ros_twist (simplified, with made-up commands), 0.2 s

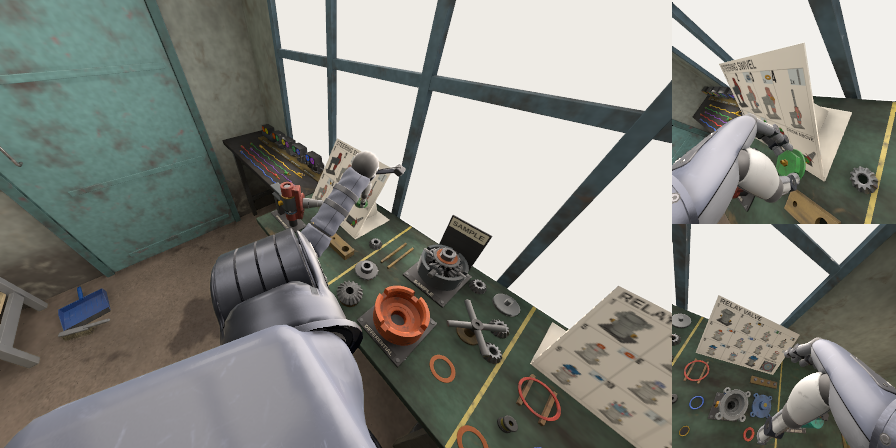R 500 -166 473, 0 0 -100, 100 0 0, 96, tips 15 -12 123, 21 106 124, 4 106 125, -13 107 122, -28 104 102. L 413 646 206, 1 0 -100, -37 -93 0, 29, tips 15 -23 124, 24 -67 126, 6 -67 125, -10 -42 56, -22 -41 51. Base. Head 68 43. Camera 82 77 695, 28 68 -68, 93 -38 0

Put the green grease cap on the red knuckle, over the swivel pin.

right_twist: {linear: {x: 0.000, y: 0.000, z: 0.000}, angular: {x: 0.00, y: 0.00, z: 0.00}}
right_gripper: {position: 0.096}
right_thumb: {thumb_x: 0.000, thumb_y: 0.000, thumb_z: 0.000}
right_index: {index_x: 0.000, index_y: 0.000, index_z: 0.000}
right_middle: {middle_x: 0.000, middle_y: 0.000, middle_z: 0.000}
right_ring: {ring_x: 0.000, ring_y: 0.000, ring_z: 0.000}
right_little: {little_x: 0.000, little_y: 0.000, little_z: 0.000}
left_twist: {linear: {x: -0.176, y: 0.131, z: 0.088}, angular: {x: -0.03, y: 0.03, z: 0.72}}
left_gripper: {position: 0.014}
left_thumb: {thumb_x: 0.000, thumb_y: 0.000, thumb_z: 0.000}
left_index: {index_x: 0.000, index_y: 0.000, index_z: 0.000}
left_middle: {middle_x: 0.000, middle_y: 0.000, middle_z: 0.000}
left_ring: {ring_x: 0.000, ring_y: 0.000, ring_z: 0.000}
left_little: {little_x: 0.000, little_y: 0.000, little_z: 0.000}
cmd_vel: {linear: {x: 0.000, y: 0.000}, angular: {z: 0.00}}
head: {pan: 0.00, tilt: 0.00}
